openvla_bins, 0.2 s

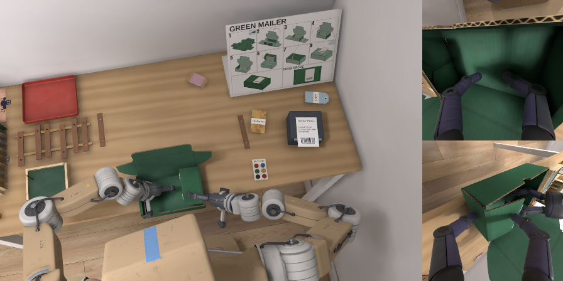R -40 188 1389, -67 -6 74, -73 -14 -67, 64, tips 0 -38 146, 0 43 147. L -168 182 1434, 37 12 92, -90 29 33, 39, tips 0 27 146, 0 -28 147. Base. Camera 1438, 0 -35 -94

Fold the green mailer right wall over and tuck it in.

126 128 133 132 153 115 110 128 130 128 128 127 128 128 128 128 128 128 128 97 128 128 128 128 128 128 128 128 128
